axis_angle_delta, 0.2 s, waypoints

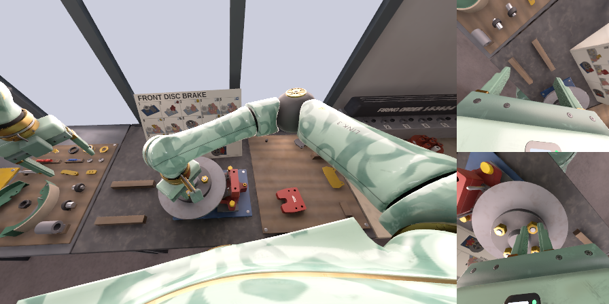R 321 72 134, 0 0 -100, -69 72 0, 20. L 430 368 246, 0 0 -100, 53 -85 0, 89. Base. Head -12 54. Camera 117 -15 602, 57 -12 -81, -21 -98 0

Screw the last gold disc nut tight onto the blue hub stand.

right position: -0.1 -0.1 0.1; rotation: 0.00 -0.02 -1.00 30.0; gripper: 0.0
left position: 0.0 0.0 0.0
base: 0.0 0.0 0.0
